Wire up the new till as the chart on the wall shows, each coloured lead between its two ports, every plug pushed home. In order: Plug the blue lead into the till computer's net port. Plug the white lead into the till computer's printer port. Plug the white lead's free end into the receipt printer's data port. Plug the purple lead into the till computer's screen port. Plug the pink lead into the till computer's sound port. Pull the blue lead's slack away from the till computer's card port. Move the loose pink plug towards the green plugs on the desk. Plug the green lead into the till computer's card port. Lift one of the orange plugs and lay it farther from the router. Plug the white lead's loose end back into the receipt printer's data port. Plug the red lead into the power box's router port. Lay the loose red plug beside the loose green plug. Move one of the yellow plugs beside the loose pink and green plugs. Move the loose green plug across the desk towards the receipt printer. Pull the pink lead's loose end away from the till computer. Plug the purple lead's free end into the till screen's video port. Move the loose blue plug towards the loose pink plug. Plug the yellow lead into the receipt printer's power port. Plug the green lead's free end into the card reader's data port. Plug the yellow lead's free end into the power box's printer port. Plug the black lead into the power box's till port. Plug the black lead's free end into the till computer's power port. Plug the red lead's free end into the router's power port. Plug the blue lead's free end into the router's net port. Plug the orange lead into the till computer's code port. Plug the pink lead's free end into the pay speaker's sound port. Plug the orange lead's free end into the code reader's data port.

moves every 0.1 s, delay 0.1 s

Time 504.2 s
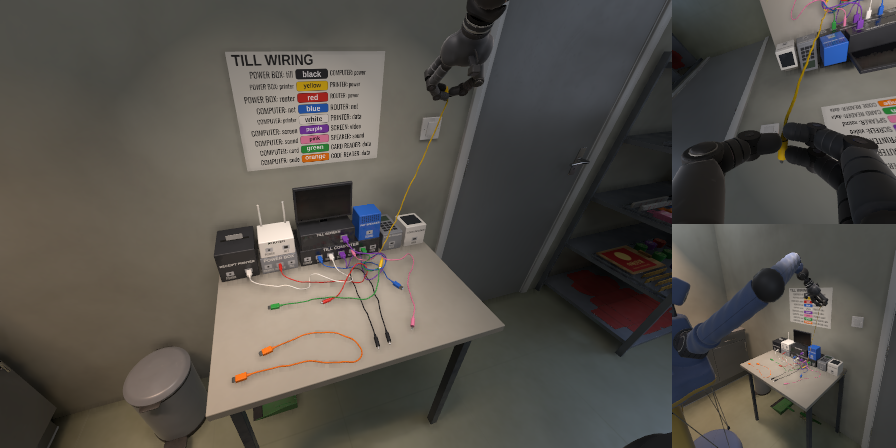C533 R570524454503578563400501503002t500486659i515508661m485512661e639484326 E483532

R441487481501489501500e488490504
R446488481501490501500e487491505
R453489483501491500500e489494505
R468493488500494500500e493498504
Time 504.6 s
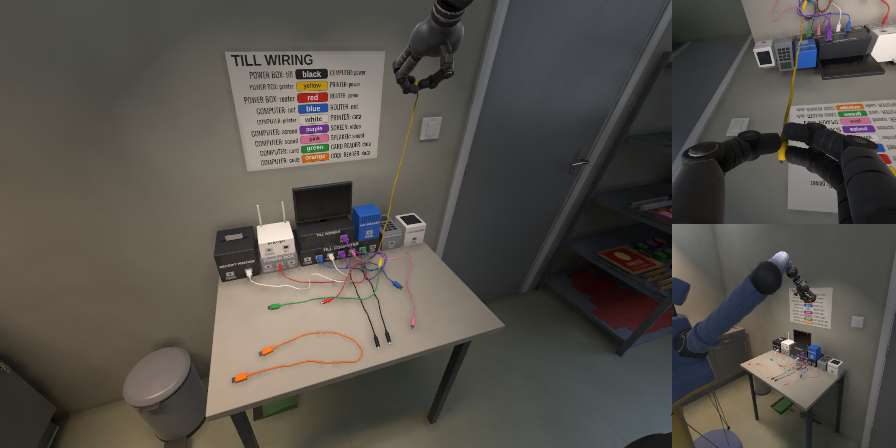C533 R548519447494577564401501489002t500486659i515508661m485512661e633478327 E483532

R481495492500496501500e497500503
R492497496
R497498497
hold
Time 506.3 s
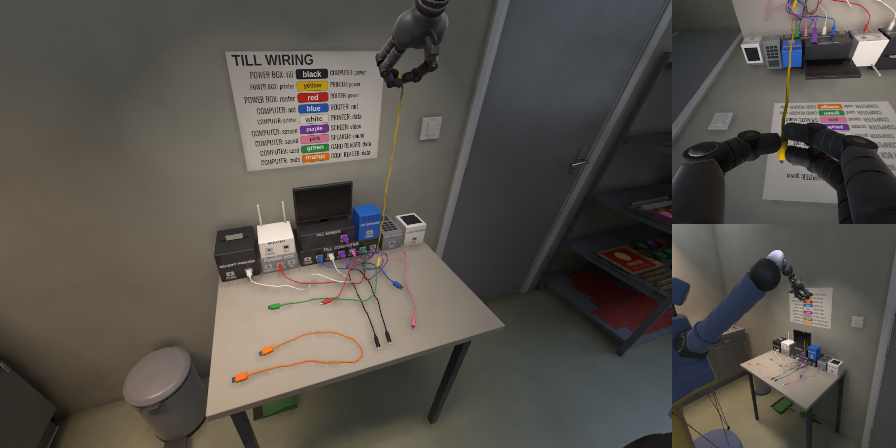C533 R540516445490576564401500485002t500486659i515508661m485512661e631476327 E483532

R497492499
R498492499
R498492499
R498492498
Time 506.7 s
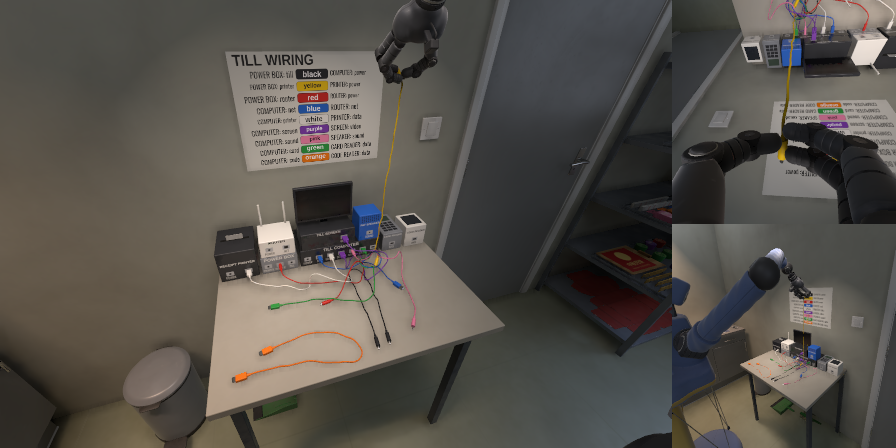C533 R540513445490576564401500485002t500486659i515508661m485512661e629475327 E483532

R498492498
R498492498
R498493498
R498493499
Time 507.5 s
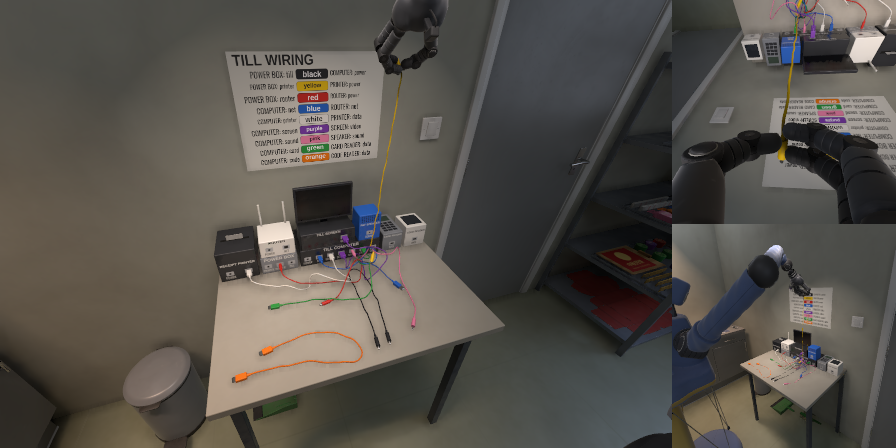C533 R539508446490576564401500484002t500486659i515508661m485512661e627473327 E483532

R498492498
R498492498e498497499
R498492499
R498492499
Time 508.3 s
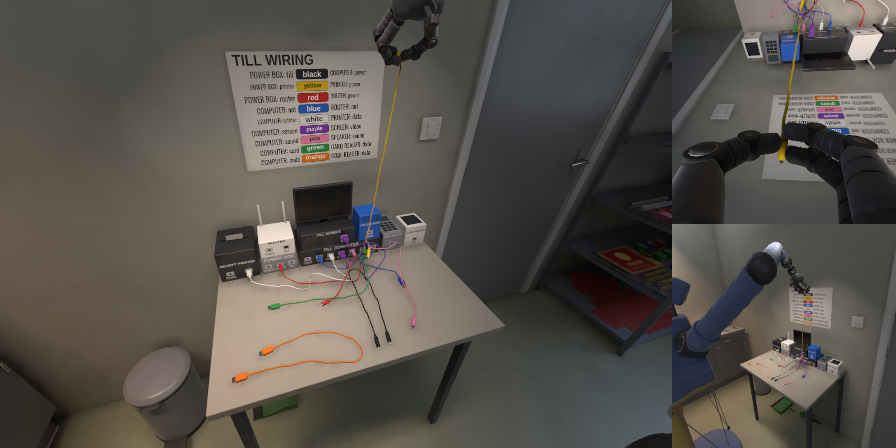C533 R538504446490576564401500485002t500486659i515508661m485512661e625471326 E483532

R498491498
R498491498
R498492498
R498493498
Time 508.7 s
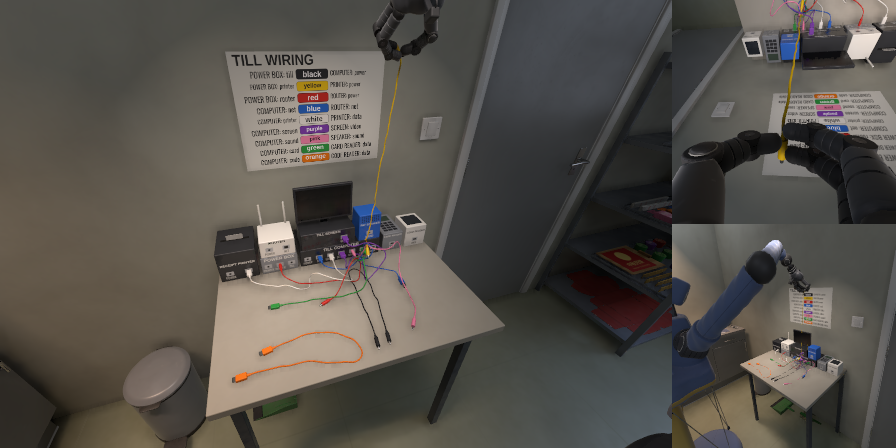C533 R538501446490576564401500484002t500486659i515508661m485512661e624469326 E483532

R498493499
R498492499
R498492499
R498492498
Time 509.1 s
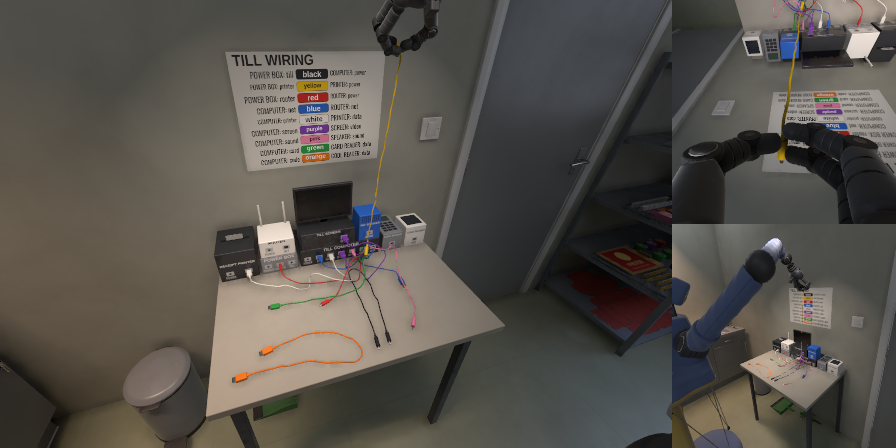C533 R537499446490576564401500484002t500486659i515508661m485512661e622468326 E483532

R498492498e497497499
R498492498e497495497
R498492498e497495497
R497492498e497495497
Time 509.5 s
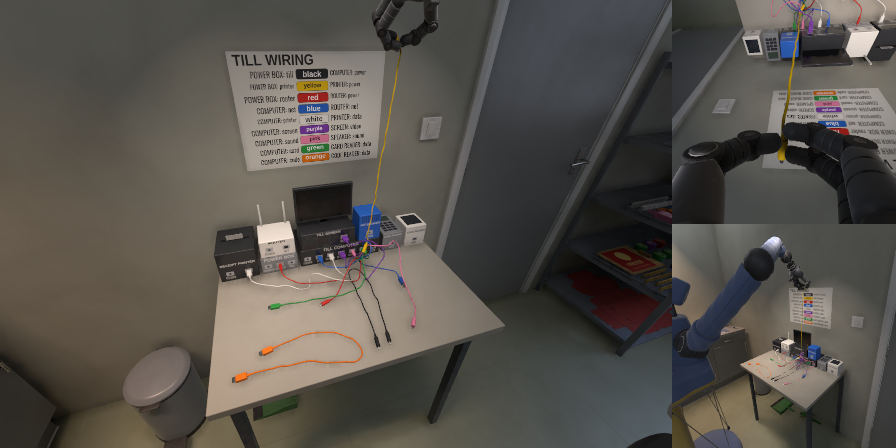C533 R537496446490576564401500485002t500486659i515508661m485512661e621466325 E483532

R497492498e496495497
R498493499e497495497
R499492499e497496498
R499492498e498498499
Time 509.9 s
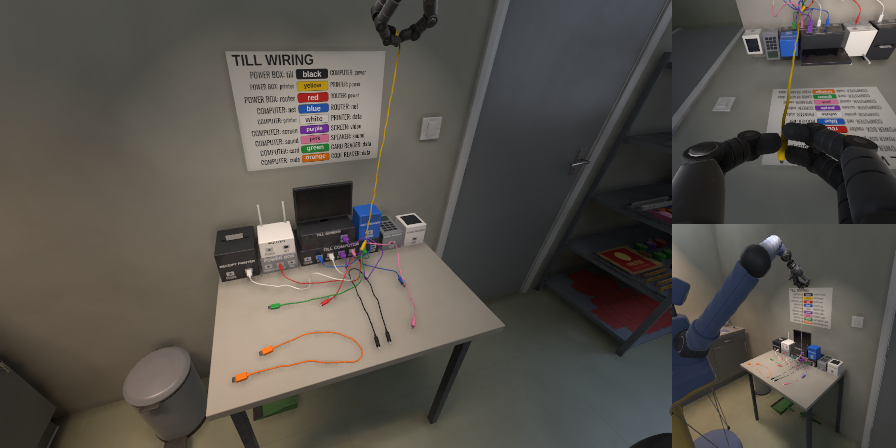C533 R536494447490576564401500485002t500486659i515508661m485512661e619463323 E483532

R498492498
R497492498
R497492498
R498492498
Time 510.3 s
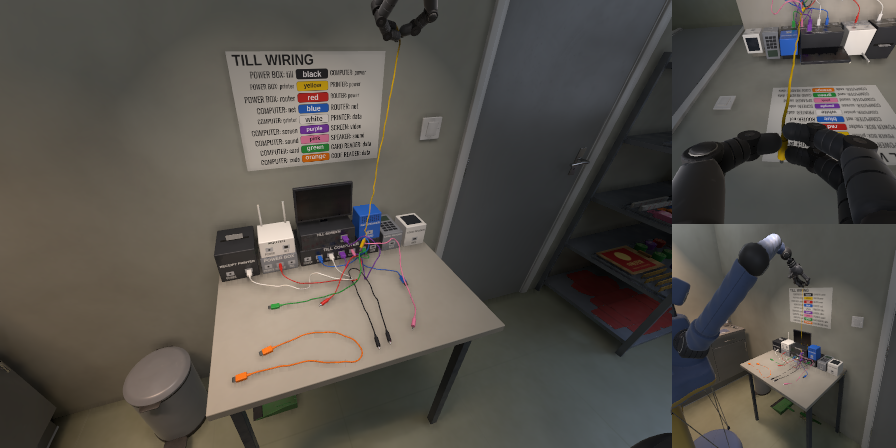C533 R536491447490576564401500484002t500486659i515508661m485512661e618462322 E483532

R498492498
R498492498
R498492498
R498492499
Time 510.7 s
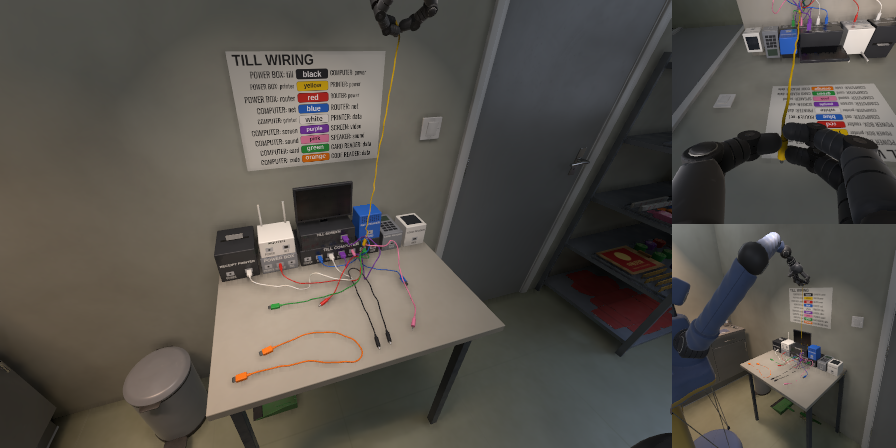C533 R535489447490576564401500484002t500486659i515508661m485512661e616461322 E483532

R498492499
R498493498
R499495498
hold
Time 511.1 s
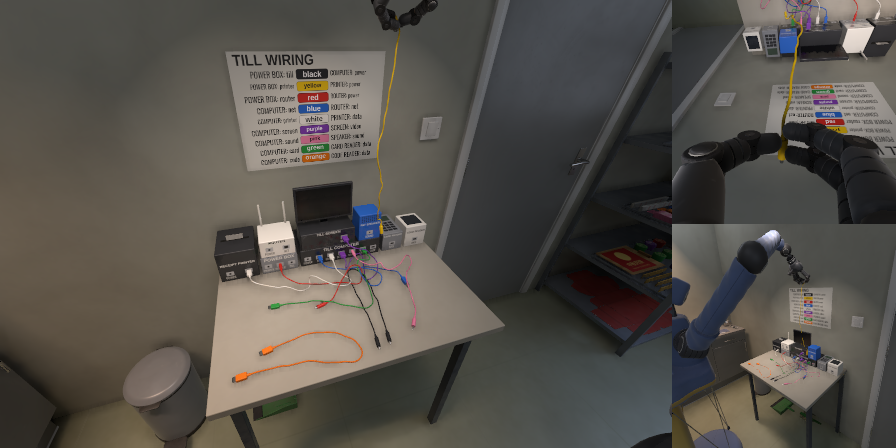C533 R535486447490576564401500484002t500486659i515508661m485512661e615460322 E483532

hold
hold
hold
R498498498
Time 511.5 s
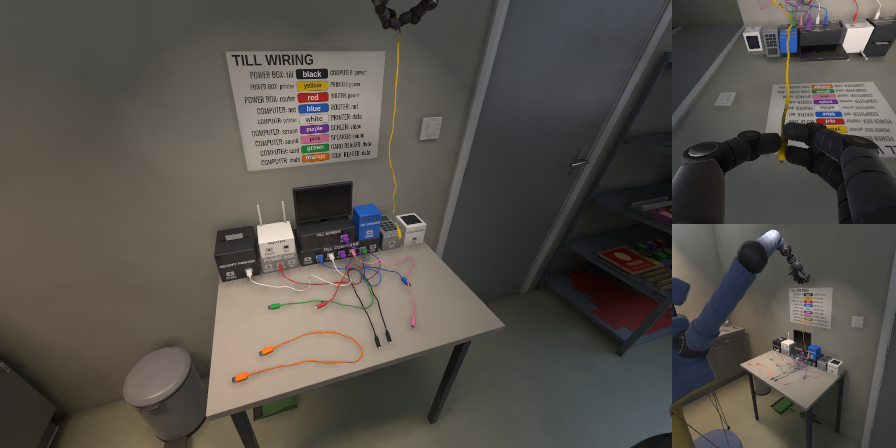C533 R535486447490576564401500485002t500486659i515508661m485512661e615460322 E483532

hold
R498498498
hold
hold
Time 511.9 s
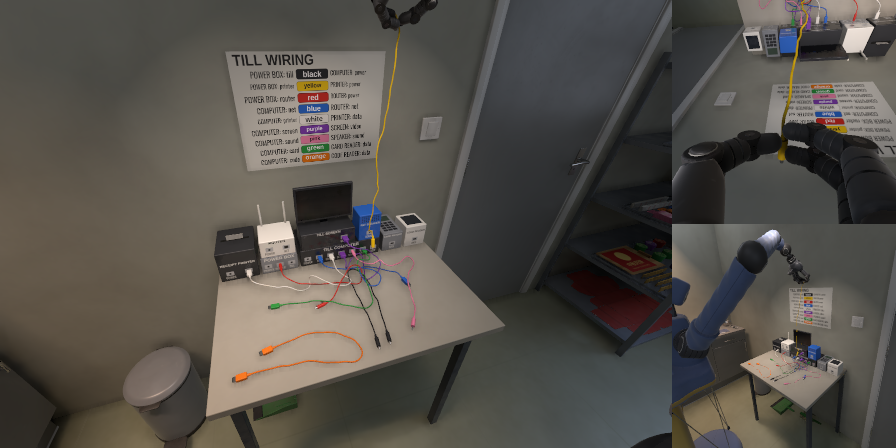C533 R535486447490576564401500484002t500486659i515508661m485512661e615460322 E483532

hold
hold
hold
hold
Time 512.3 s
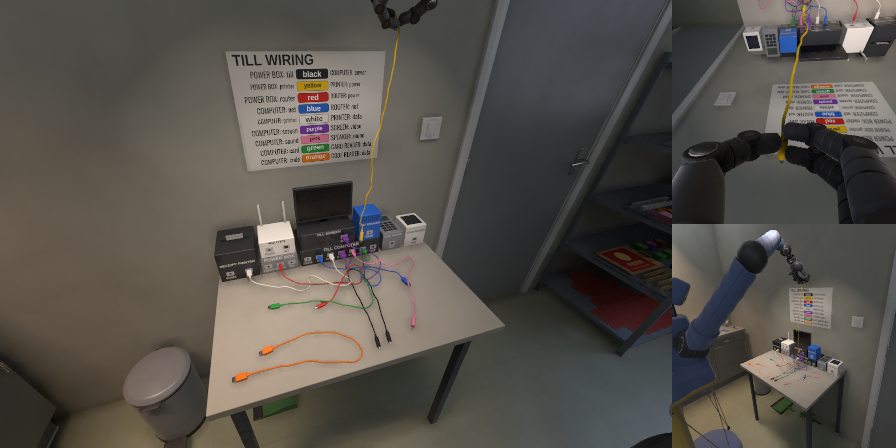C533 R535486447490576564401500485002t500486659i515508661m485512661e615460322 E483532

hold
hold
hold
hold
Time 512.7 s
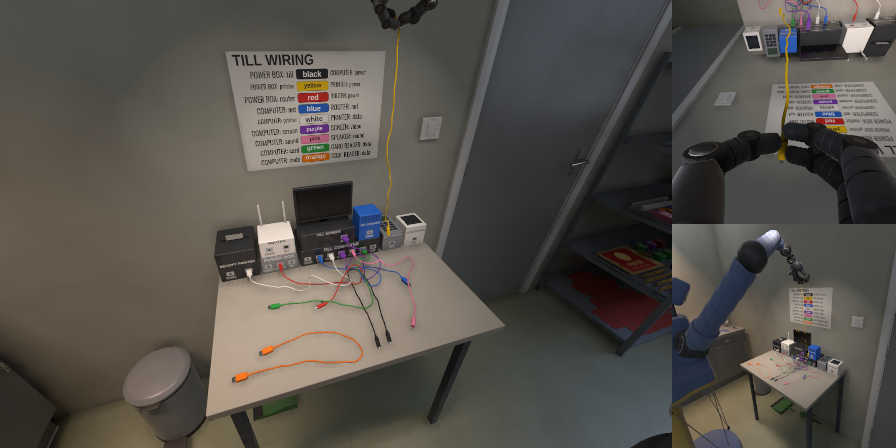C533 R535486447490576564401500484002t500486659i515508661m485512661e615460322 E483532

hold
hold
hold
hold
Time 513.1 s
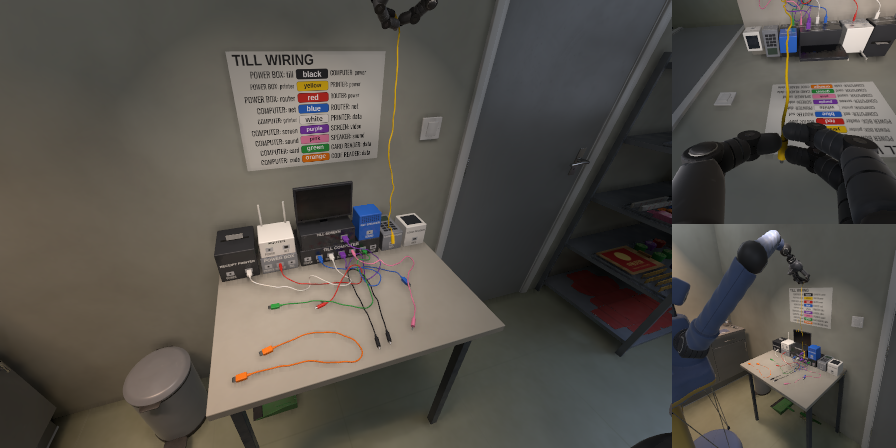C533 R535486447490576564401500484002t500486659i515508661m485512661e615460322 E483532

hold
hold
hold
hold
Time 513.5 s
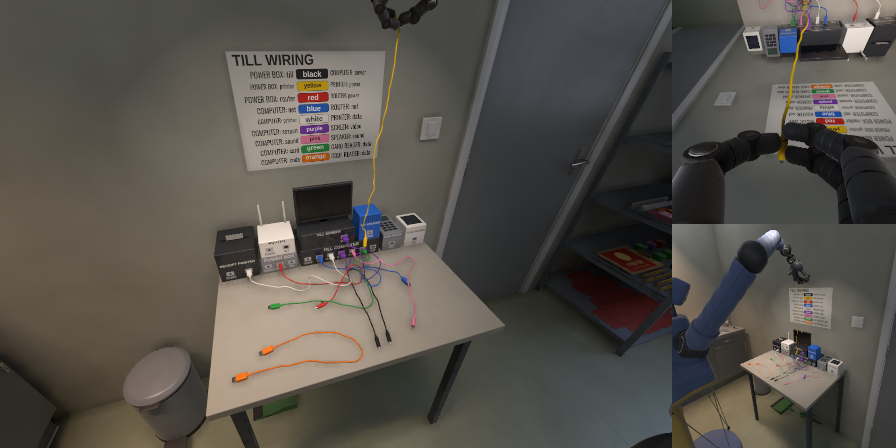C533 R535486447490576564401500484002t500486659i515508661m485512661e615460322 E483532

hold
hold
hold
hold
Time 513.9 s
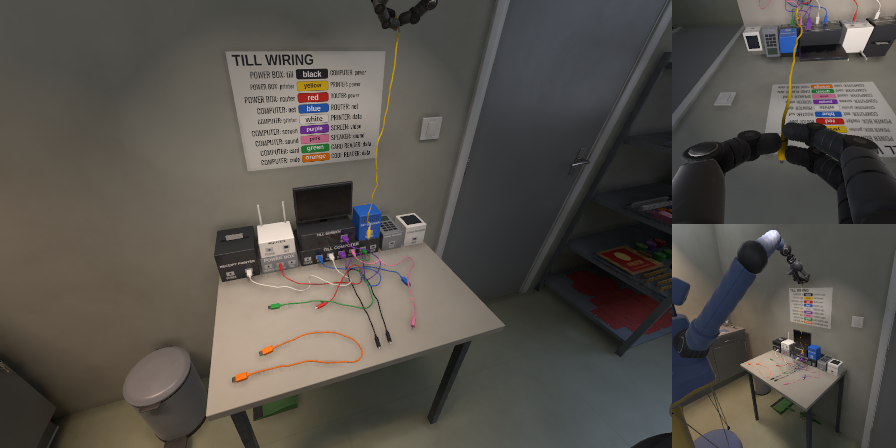C533 R535486447490576564401500484002t500486659i515508661m485512661e615460322 E483532

hold
hold
hold
hold
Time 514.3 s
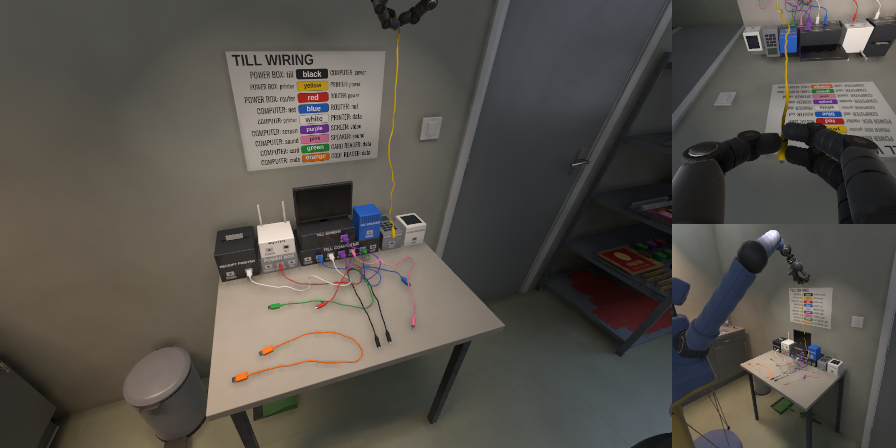C533 R535486447490576564401500484002t500486659i515508661m485512661e615460322 E483532

hold
hold
hold
hold
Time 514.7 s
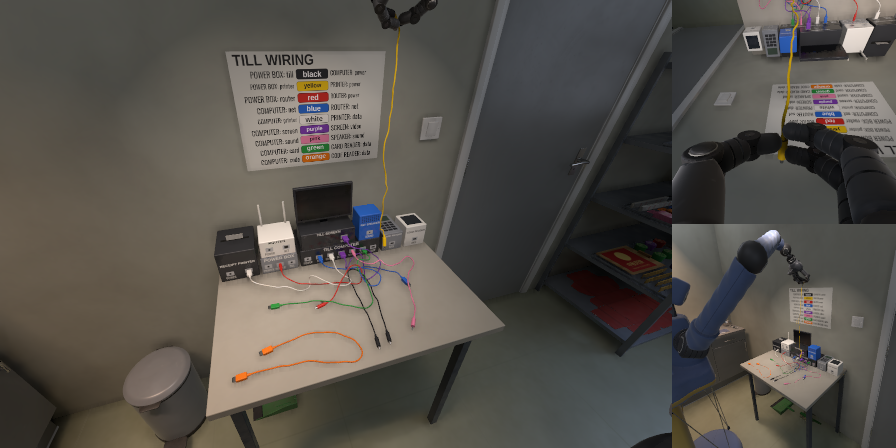C533 R535486447490576564401500484002t500486659i515508661m485512661e615460322 E483532

hold
hold
hold
hold
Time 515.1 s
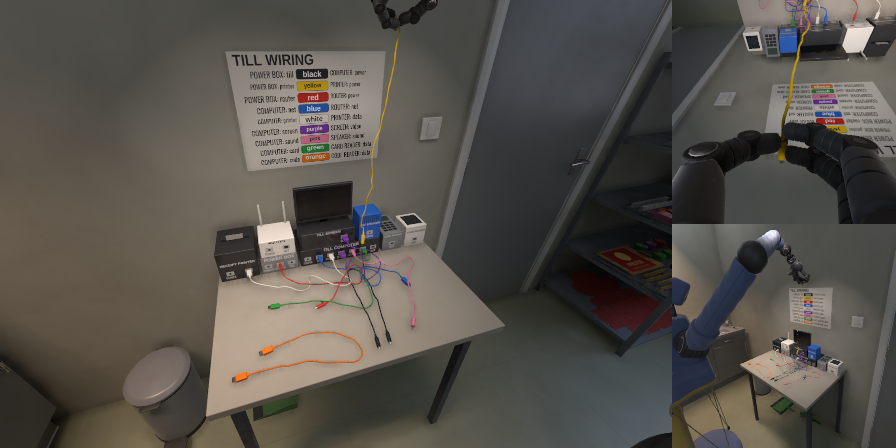C533 R535486447490576564401500484002t500486659i515508661m485512661e615460322 E483532

hold
hold
hold
hold
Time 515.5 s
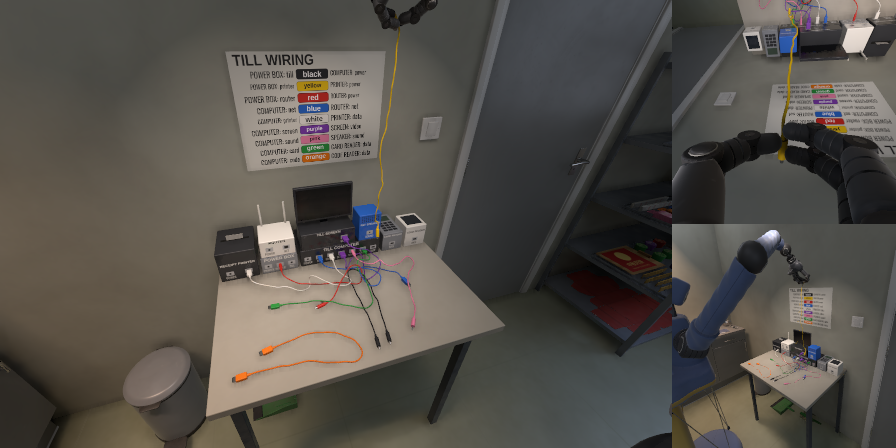C533 R535486447490576564401500484002t500486659i515508661m485512661e615460322 E483532

hold
hold
hold
hold
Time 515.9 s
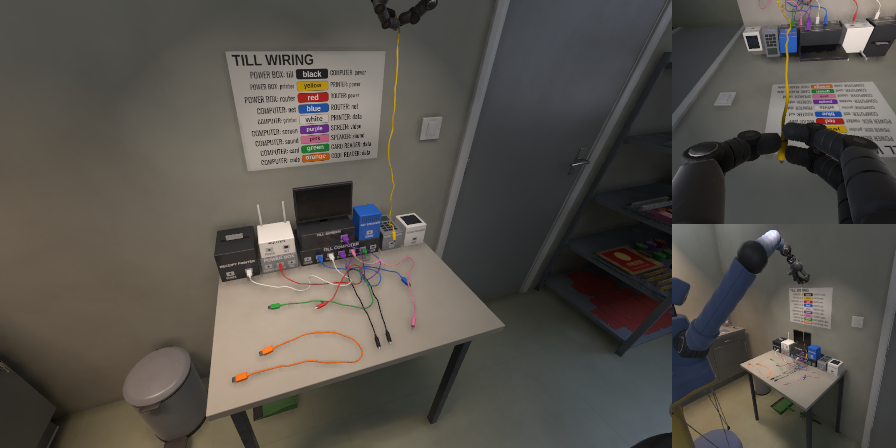C533 R535486447490576564401500484002t500486659i515508661m485512661e615460322 E483532

hold
hold
hold
hold
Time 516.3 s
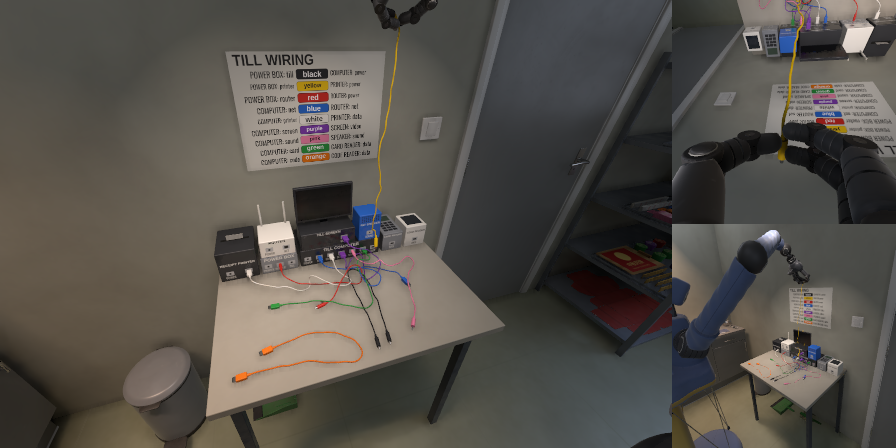C533 R535486447490576564401500484002t500486659i515508661m485512661e615460322 E483532

hold
hold
hold
hold
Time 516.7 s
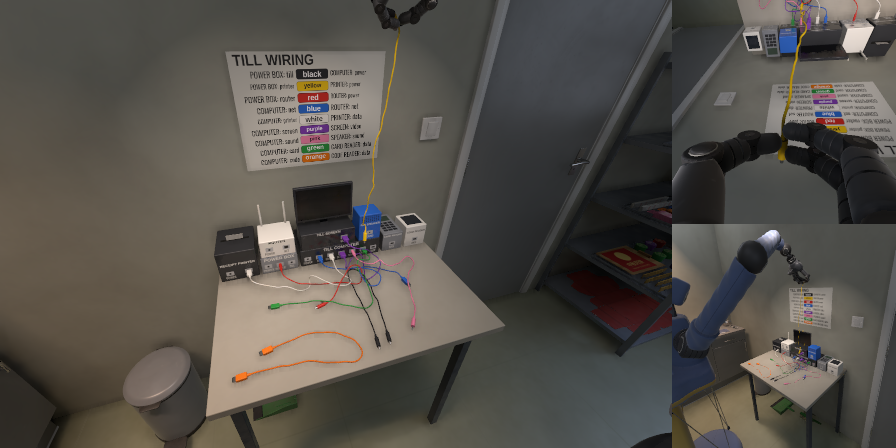C533 R535486447490576564401500484002t500486659i515508661m485512661e615460322 E483532

hold
hold
hold
hold
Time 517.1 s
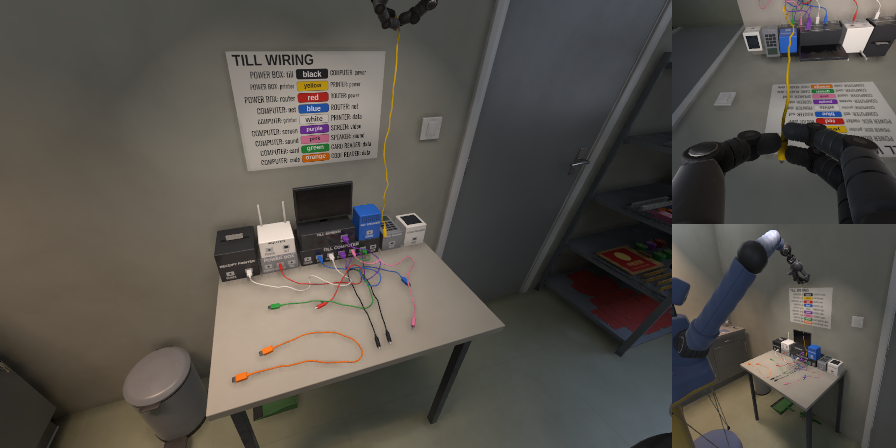C533 R535486447490576564401500484002t500486659i515508661m485512661e615460322 E483532

hold
hold
hold
hold
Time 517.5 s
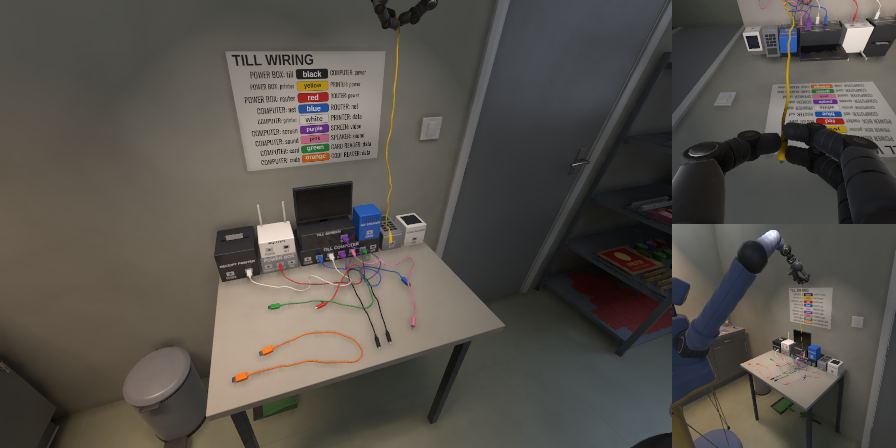C533 R535486447490576564401500484002t500486659i515508661m485512661e615460322 E483532

hold
hold
hold
R498498497
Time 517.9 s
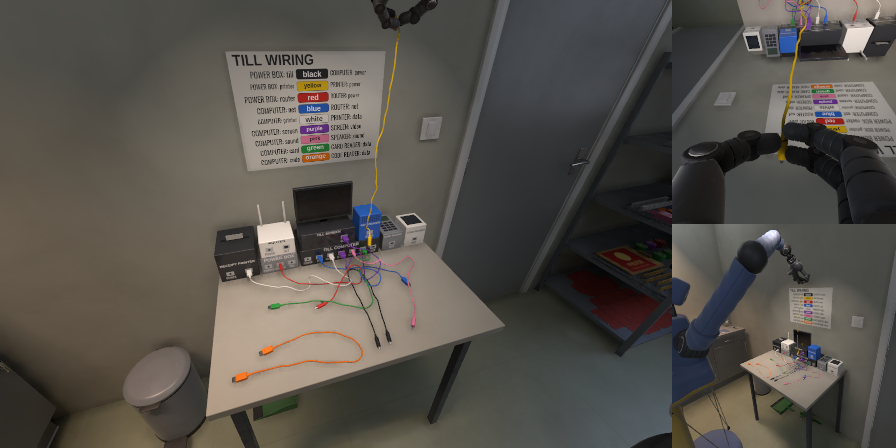C533 R535486447490576564401500484002t500486659i515508661m485512661e615460322 E483532

R496499493
R494499486
R490498476500499500500
R486498467500498500500e509499490
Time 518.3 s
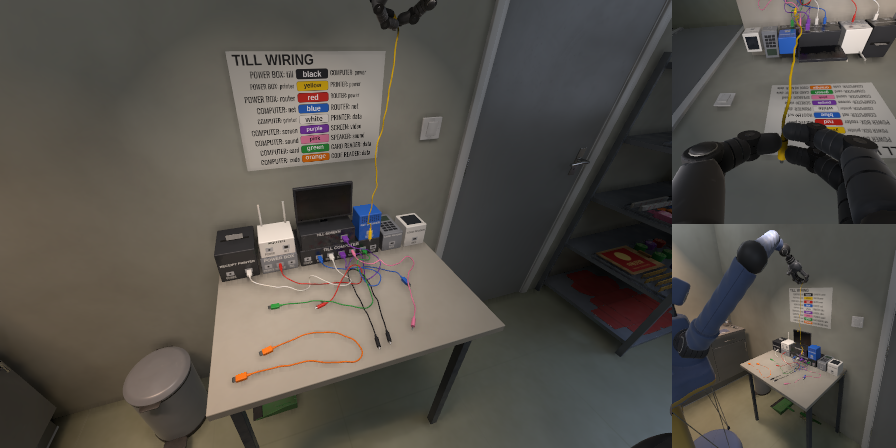C533 R533486444490576564401500484002t500486659i515508661m485512661e616459320 E483532

R483499459499498500500e510498488
R482499455499498500500e510498489
R480500453499497500500e510499489
R481500454499497500500e509499489
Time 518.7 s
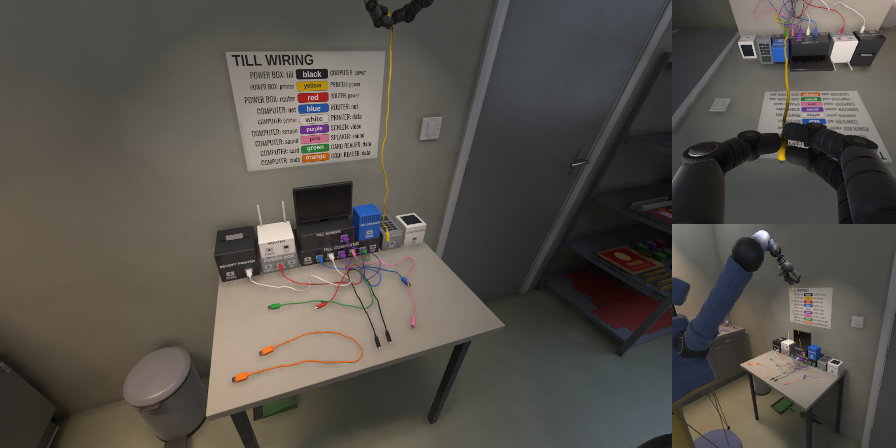C533 R526487427488576564402500481002t500486659i515508661m485512661e620458315 E483532

R480500454499497500500e506492481
R480500453e504487475
R480500452499498500500e503490479
R480499453499497500500e504495486
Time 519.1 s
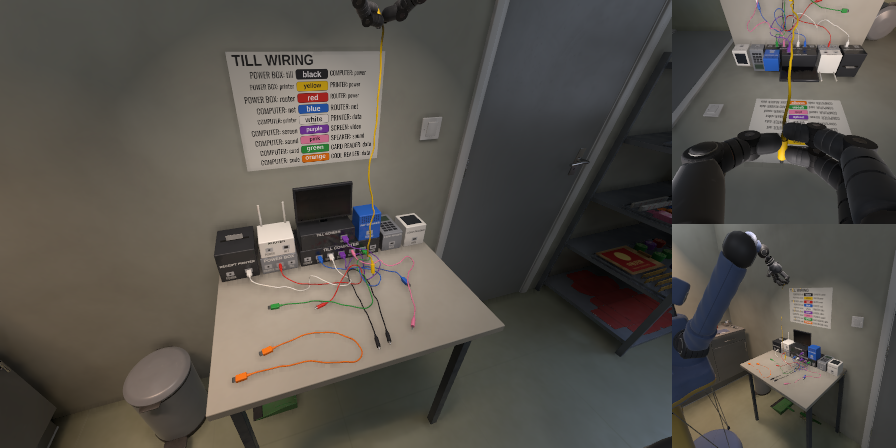C533 R518487408486576563402500478002t500486659i515508661m485512661e621453305 E483532

R480500454499497500500e504497489
R481501455499497500500e503497489
R481501456498497500500e502496490
R481502457498497500500e501496491
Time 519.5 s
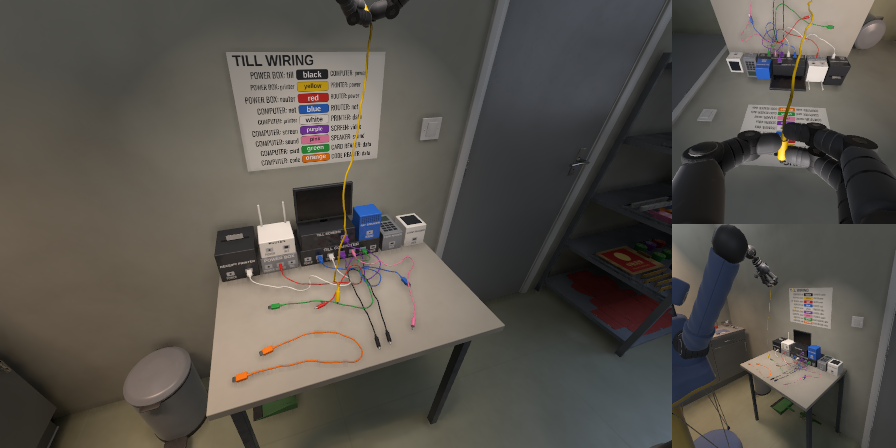C533 R510488390484576563403501474002t500486659i515508661m485512661e621450300 E483532

R483508463498498500500
R487516472497499500500
R492524484496499499500
R495531492495499499500e504507511
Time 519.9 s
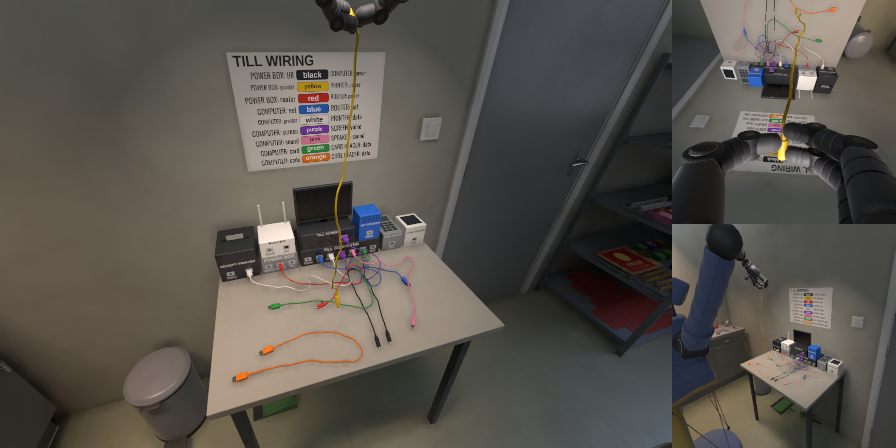C533 R504493376483578561404500472002t500486659i515508661m485512661e621449300 E483532

R496535495495499499500e504508512
R496535495495500499500e503509514
R495535495496500499500e501510516
R493534494496499499500e499509516
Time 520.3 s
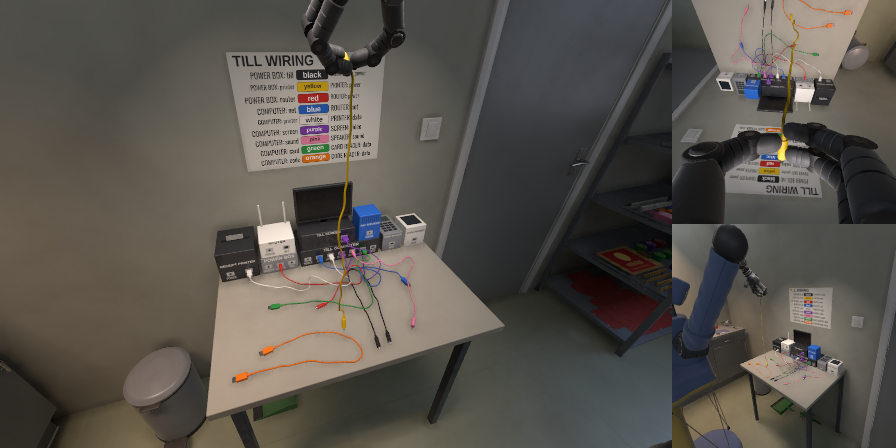C533 R502509375484582555404500472002t500486659i515508661m485512661e620452305 E483532

R488534492495499499500e495506516
R483534490495500499500
R477534487496500498500
R473533485496500499500
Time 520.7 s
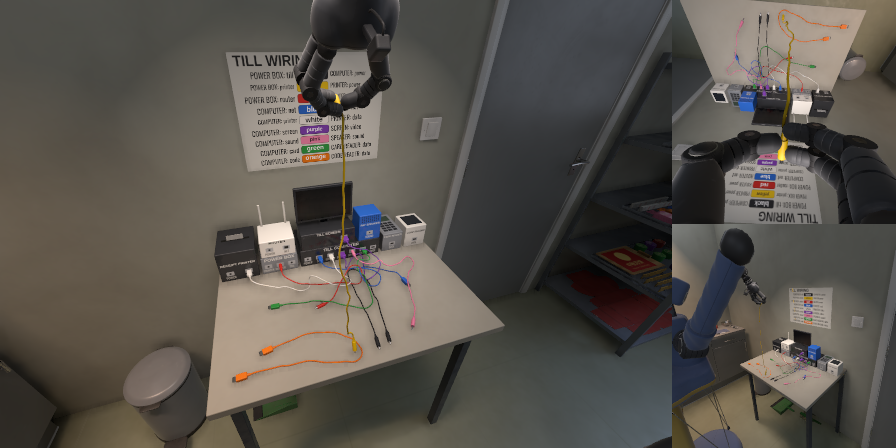C533 R497524372485585550404500472002t500486659i515508661m485512661e614452312 E483532

R473531484496500499500e478498516
R474530485496500499500e477501521
R472531485497499499500e474504526
R469534486496499499500e470504527
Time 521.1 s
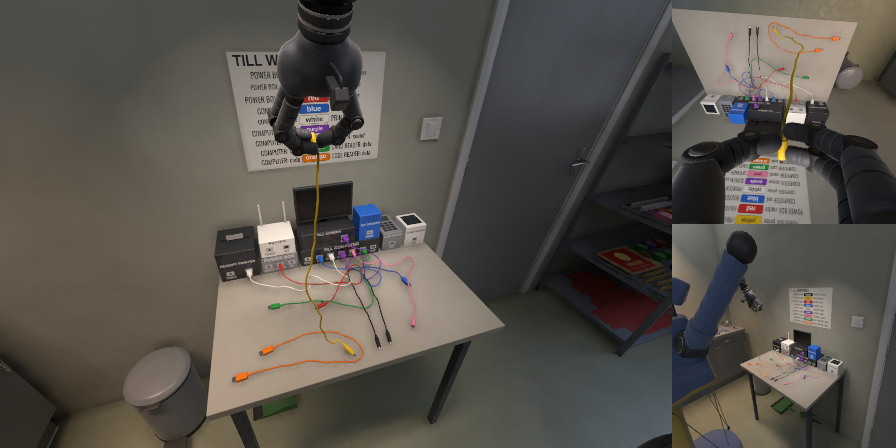C533 R486538366487588546404500472002t500486659i515508661m485512661e602451320 E483532

R467534487496500499500e466502524
R466534486496500499500e464502523
R466534486495500499500e463504523
R466535486495499500500e461506524
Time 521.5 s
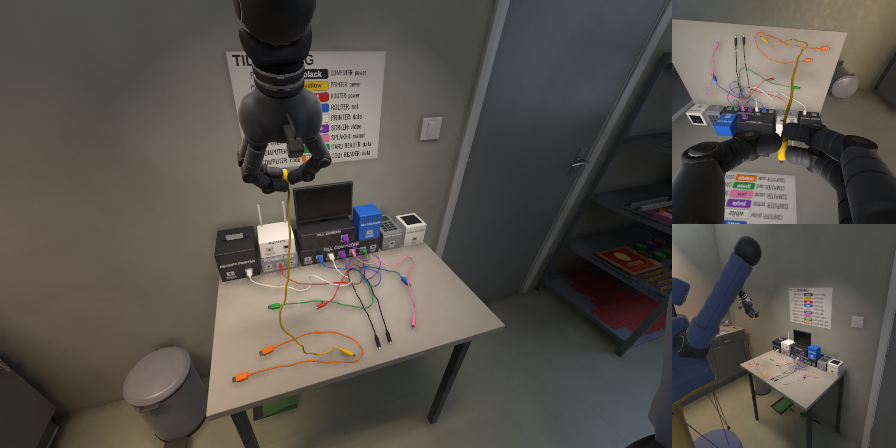C533 R472553361489591541404501472002t500486659i515508661m485512661e584450329 E483532

R466534489496499500500e460508524
R465535492496500499500e458511525
R464535497495500499500e457515525
R463535500496500499500e458517525
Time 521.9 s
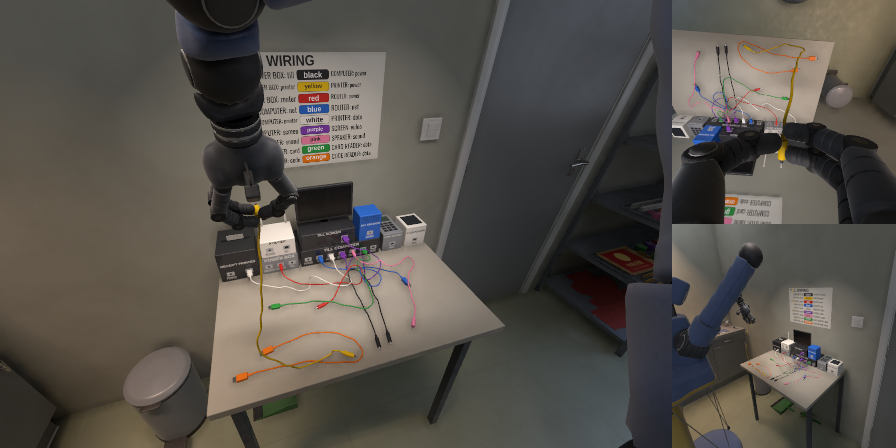C533 R458568357491593535404501472002t500486659i515508661m485512661e565454339 E483532

R463535502496499500500e459519525
R464535503496499500500e460520523
R466535506496500500500
R469535509496500499500
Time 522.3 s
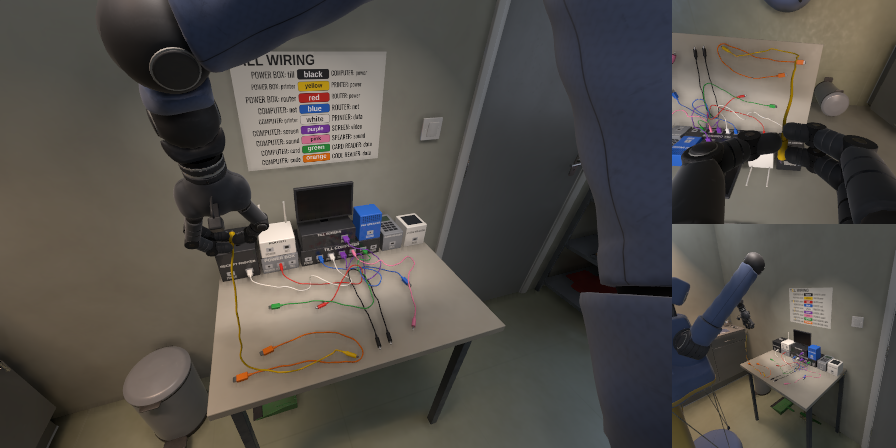C533 R443584359492596528404500472002t500486659i515508661m485512661e547461348 E483532

R473536515496500499500
R476537520497500500500e474529522
R479537524497500500500e478529520
R480537525497499500500e479530520
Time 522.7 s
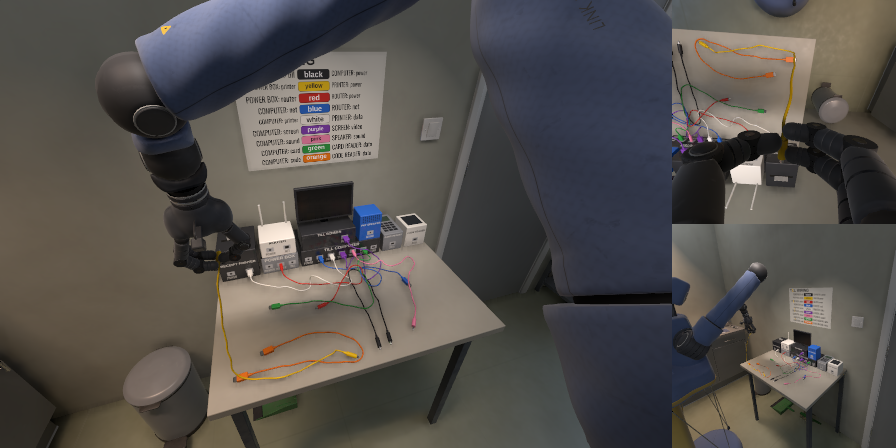C533 R432600366494597523404501472002t500486659i515508661m485512661e534473357 E483532

R482538527497499500500e480532520
R483538527498500500500e481532519
R485539528498500500500e482533518
R486539529498500500500e483533517
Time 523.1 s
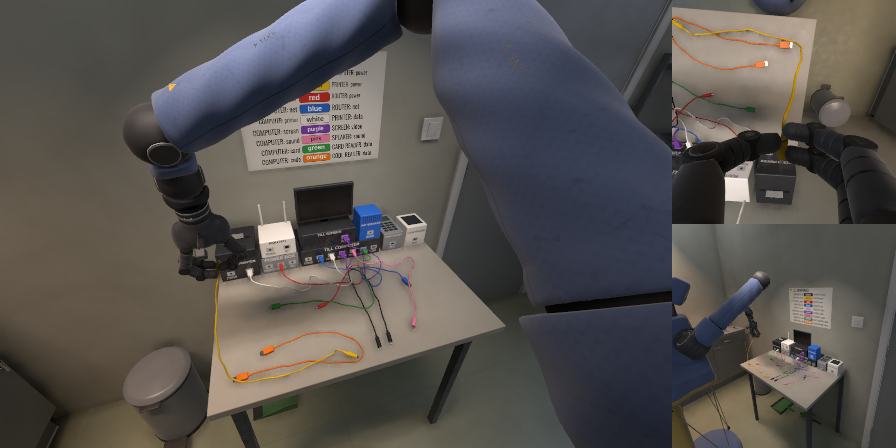C533 R425617378495598518404500472002t500486659i515508661m485512661e526485364 E483532

R487538529e484533516
R489538528500500500500e485533514
R489538528500500500500e484533513
R488539527499500500500e483534512
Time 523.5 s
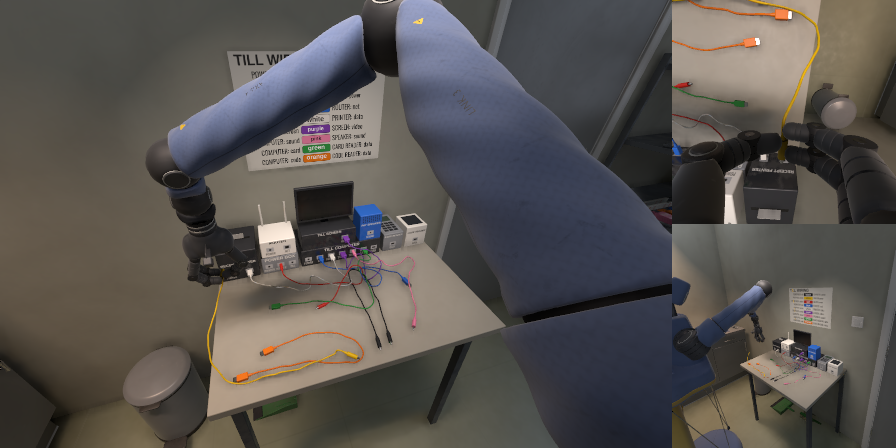C533 R420634390496599515404501472002t500486659i515508661m485512661e518499370 E483532

R488537526e484534511
R489538524500501501500e484533509
R489536523e484533508
R489535523501501501500e483534507
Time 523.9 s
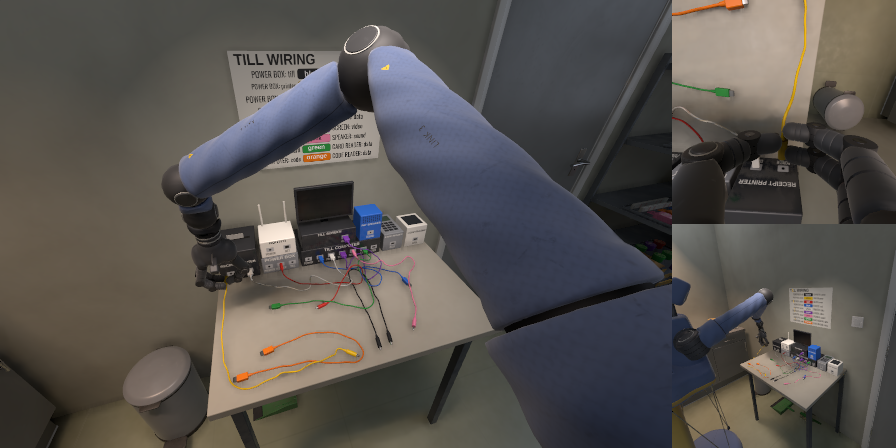C533 R415651401496599513404500473002t500486659i515508661m485512661e511512373 E483532

R489532523501501500500e483532505
R490528523e488534506
R492521521501501501500e492532507
R494516518
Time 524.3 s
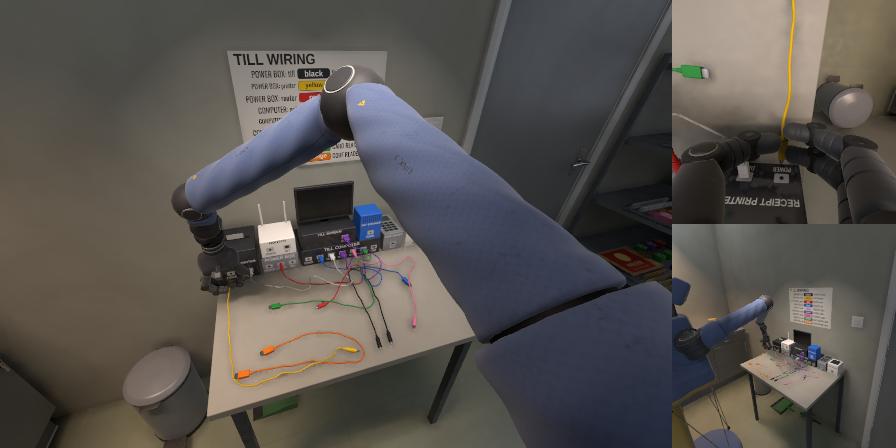C533 R411664411497599513404500474002t500486659i515508661m485512661e506525375 E483532

R496509513
R497505507
R498500503
hold
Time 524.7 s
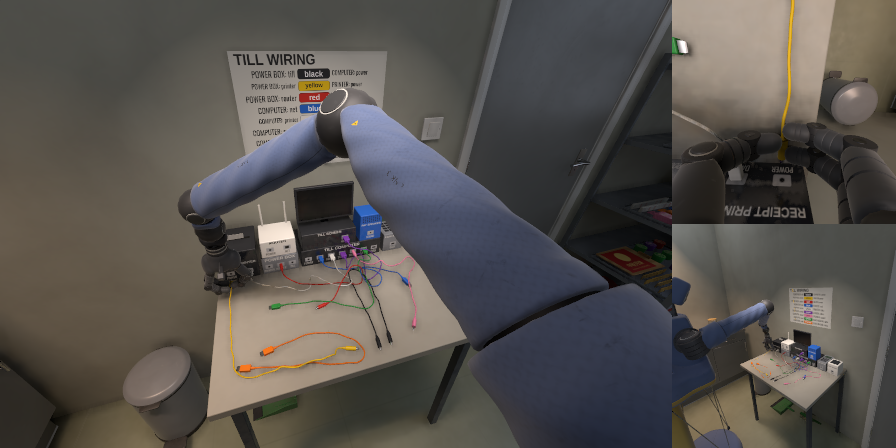C533 R410668416496599513403500474002t500486659i515508661m485512661e504529376 E483532

hold
R500499499
hold
hold
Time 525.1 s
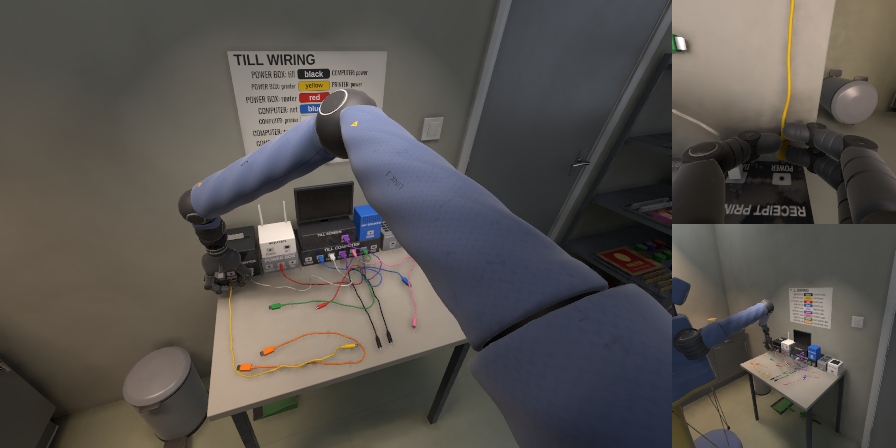C533 R410669416496599514403499474002t500486659i515508661m485512661e504529376 E483532

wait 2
R500499499
R501499500
hold
R500499499
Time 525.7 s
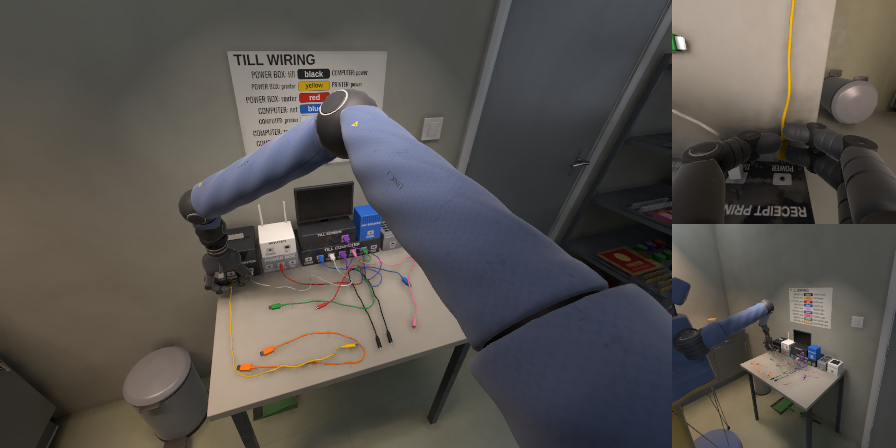C533 R410669416496599514403499474002t500486659i515508661m485512661e505529376 E483532

hold
hold
R498499501
R497499503
R496498507
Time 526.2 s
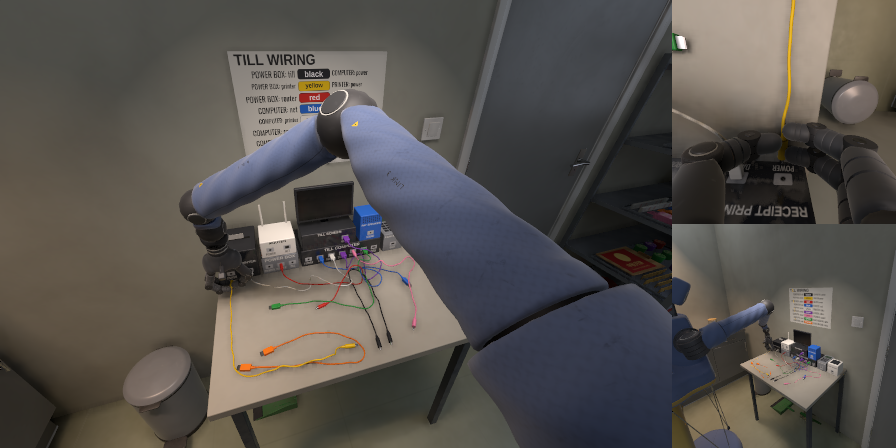C533 R409669417496599514403499474002t500486659i515508661m485512661e504529376 E483532

R495498509e495513501
R495498511e497516502
R496499509e497515502
R497498508e496511501
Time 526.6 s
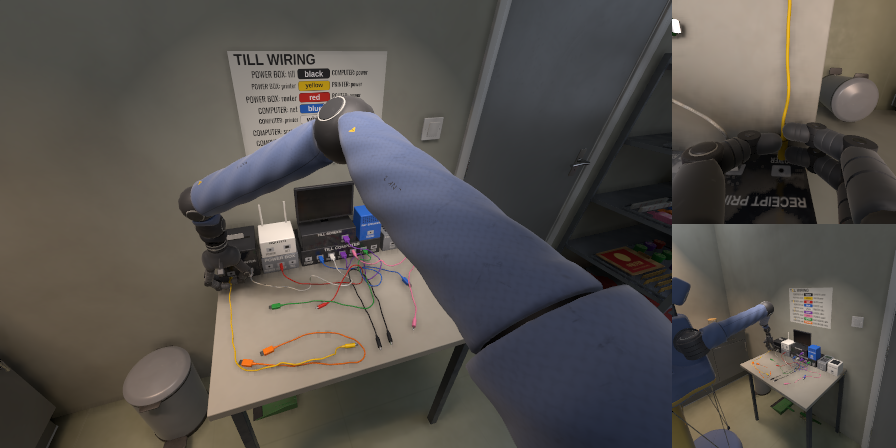C533 R408668421496599513403499474002t500486659i515508661m485512661e503533376 E483532

R497499505
R498499503
R499499502
hold
